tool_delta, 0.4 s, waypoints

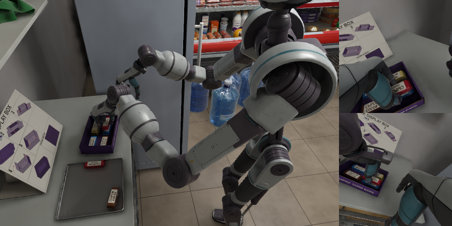R -230 809 1103, 1 99 -10, -100 1 7, 56, tips 22 6 153, 21 110 155, 9 54 93. L -336 887 980, 5 98 17, 100 -6 3, 12, tips 21 -35 154, 23 -81 155, 9 -54 84. Base. Camera 948, 0 65 76, 100 1 0

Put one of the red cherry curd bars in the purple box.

R500500500500500500499t500500500i500501500m500500500 L496499518500500500488t500494499i501506498m500500500
